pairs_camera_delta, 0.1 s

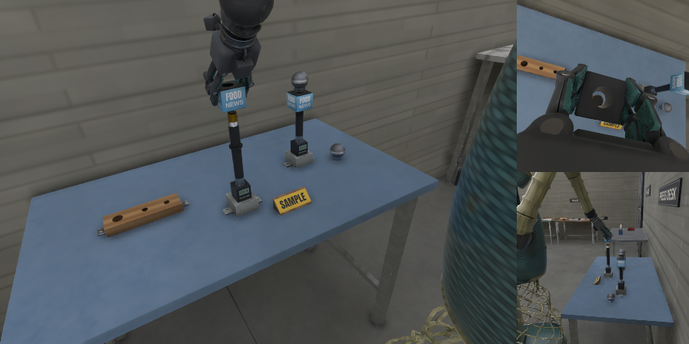R -71 -186 679, -23 38 90, 89 -30 35, 57. Base. Camera 526, -6 -85 -53

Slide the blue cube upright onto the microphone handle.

position x=+3 y=+10 z=+5 rotation rx=+0.0 ry=+0.4 rz=+0.2 grip=-6 | base forward=+0 left=+0 turn_left=+0.0
